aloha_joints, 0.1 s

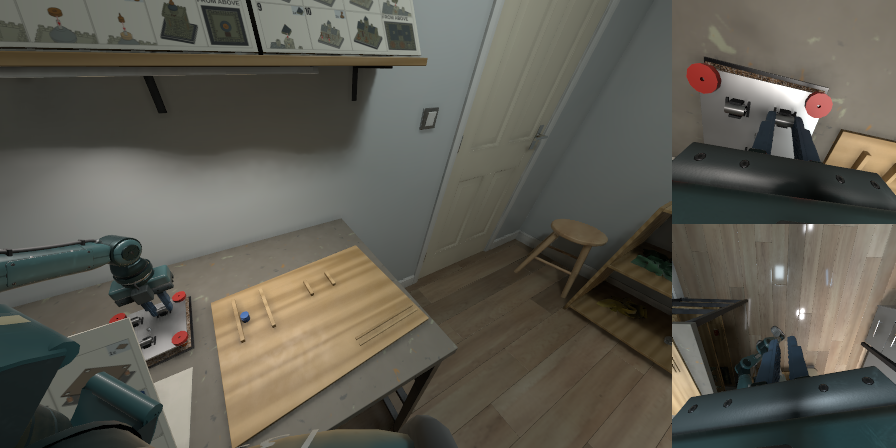R joints 99 102 -83 119 -84 105 -132, 286 -468 280, 0 -1 -100, -50 -87 1, 12. L joints 91 95 -120 87 91 -61 -137, 297 593 48, 0 0 -100, 77 -64 0, 24. Torso joints 438. Base. Camera 111 28 583, 77 27 -58, 33 -94 0
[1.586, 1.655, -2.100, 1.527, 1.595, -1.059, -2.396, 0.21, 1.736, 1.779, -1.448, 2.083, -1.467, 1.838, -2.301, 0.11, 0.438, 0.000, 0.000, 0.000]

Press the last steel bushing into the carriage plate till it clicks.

[1.583, 1.656, -2.101, 1.524, 1.596, -1.057, -2.400, 0.13, 1.737, 1.777, -1.446, 2.083, -1.465, 1.841, -2.299, 0.11, 0.437, 0.000, 0.000, 0.000]
